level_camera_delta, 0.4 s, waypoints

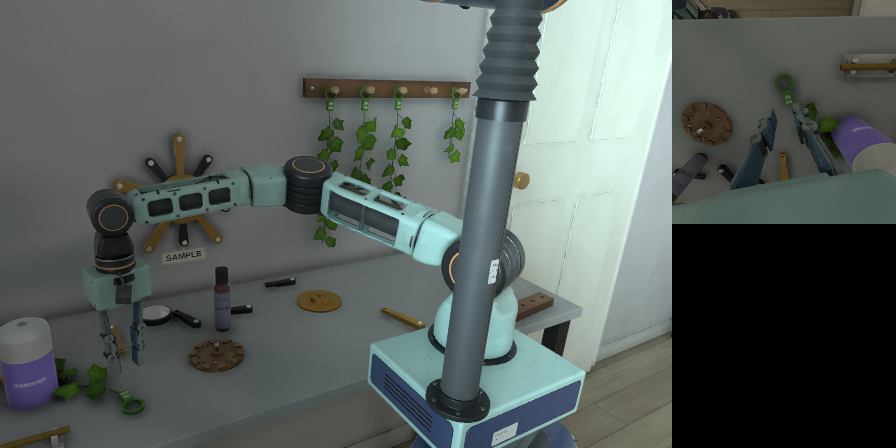R -357 549 796, 1 100 1, -71 1 -70, 29. Base. Camera 635, 2 32 95, 100 -5 0

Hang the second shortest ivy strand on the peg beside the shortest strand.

R499559487499501501500 B500500500
